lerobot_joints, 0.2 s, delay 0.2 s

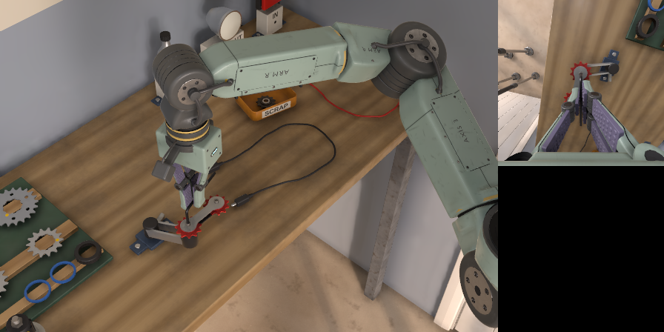R joints 50 115 -79 94 -64 99 -37, 719 15 124, 0 0 -100, 100 -8 0, 3. Torso joints 547. Camera 361 633 940, 27 -63 -72, -92 -39 0
{"j1.pos": 50.2, "j2.pos": 114.8, "j3.pos": -78.9, "j4.pos": 94.0, "j5.pos": -64.3, "j6.pos": 98.7, "j7.pos": -37.1, "grip.pos": 2, "t1.pos": 546.9}

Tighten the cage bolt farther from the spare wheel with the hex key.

{"j1.pos": 50.7, "j2.pos": 114.1, "j3.pos": -77.7, "j4.pos": 95.7, "j5.pos": -64.7, "j6.pos": 99.0, "j7.pos": -18.8, "grip.pos": 0, "t1.pos": 546.4}
